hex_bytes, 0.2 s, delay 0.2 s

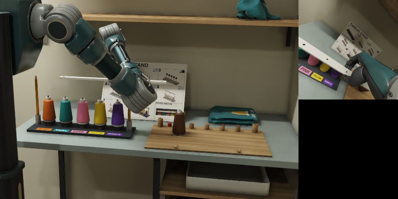R -149 345 1630, -1 100 0, 15 0 99, 19, tips 15 29 124, 24 63 125, 6 63 125, -10 42 56, -22 42 51. Base. Camera 602, 1 26 97, 100 -2 0

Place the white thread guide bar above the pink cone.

A388C47D8800800800F49800800800800800800800800800800800800800800800800800800
